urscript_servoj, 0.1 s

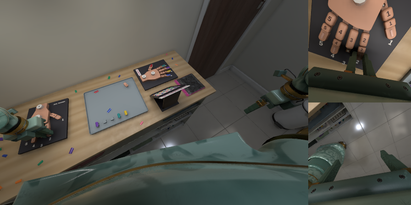R joints -46 56 57 123 115 -123 46, 235 -524 131, 0 0 -100, 0 -100 0, 110. L joints 94 84 -120 105 99 -69 -118, 355 480 30, 0 1 -100, 33 -94 -1, 17. Torso joints 330. Base. Camera 131 -16 549, 48 -10 -87, -21 -98 0
servoj([-0.8108, 0.9725, 0.9878, 2.1543, 2.0074, -2.1423, 0.8055]) # right
rq_move(0) # right
servoj([1.6403, 1.4679, -2.0888, 1.8252, 1.7228, -1.1960, -2.0633]) # left
rq_move(215) # left
set_torso([0.330])
set_base([0.000, 0.000, 0.0000])

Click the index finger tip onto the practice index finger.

servoj([-0.8142, 0.9809, 0.9911, 2.1586, 2.0136, -2.1437, 0.8170]) # right
servoj([1.6220, 1.4491, -2.1008, 1.8007, 1.7249, -1.1633, -2.0810]) # left
rq_move(255) # left
set_torso([0.329])
set_base([0.000, 0.000, -0.0003])
